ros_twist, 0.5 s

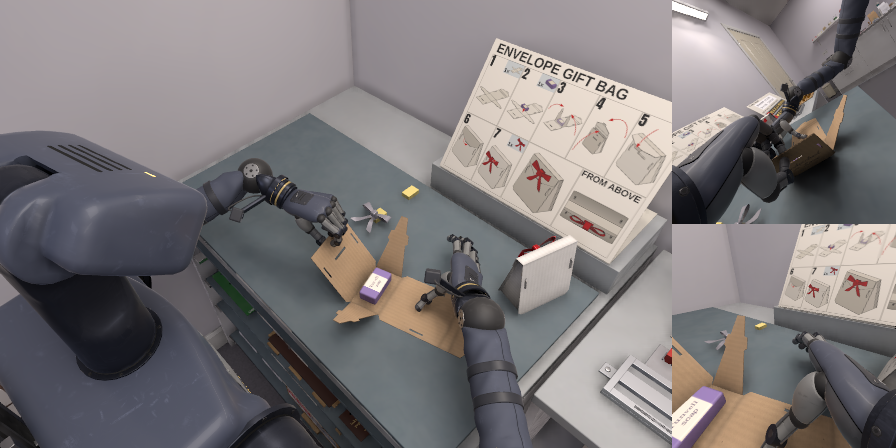R 589 -13 829, 4 67 -74, 95 19 23, 96, tips 15 -36 106, 21 129 107, 4 130 108, -13 131 104, -31 125 84. L 475 148 898, 11 -56 -82, -17 80 -58, 0, tips 18 -37 107, 19 -51 108, 6 -44 75, -10 -40 66, -22 -39 59. Base. Camera 32 -340 1652, 47 51 -72, 68 -73 -7

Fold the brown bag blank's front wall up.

right_twist: {linear: {x: 0.000, y: 0.000, z: 0.000}, angular: {x: 0.00, y: 0.00, z: 0.00}}
right_gripper: {position: 0.096}
right_thumb: {thumb_x: 0.000, thumb_y: 0.000, thumb_z: 0.000}
right_index: {index_x: 0.000, index_y: 0.000, index_z: 0.000}
right_middle: {middle_x: 0.000, middle_y: 0.000, middle_z: 0.000}
right_ring: {ring_x: 0.000, ring_y: 0.000, ring_z: 0.000}
right_little: {little_x: 0.000, little_y: 0.000, little_z: 0.000}
left_twist: {linear: {x: 0.015, y: -0.078, z: 0.032}, angular: {x: 0.53, y: 0.13, z: 0.16}}
left_gripper: {position: 0.000}
left_thumb: {thumb_x: 0.002, thumb_y: -0.011, thumb_z: -0.003}
left_index: {index_x: 0.002, index_y: 0.010, index_z: -0.007}
left_middle: {middle_x: 0.000, middle_y: -0.002, middle_z: -0.009}
left_ring: {ring_x: 0.000, ring_y: 0.000, ring_z: -0.012}
left_little: {little_x: 0.003, little_y: 0.000, little_z: -0.009}
cmd_vel: {linear: {x: 0.000, y: 0.000}, angular: {z: 0.000}}
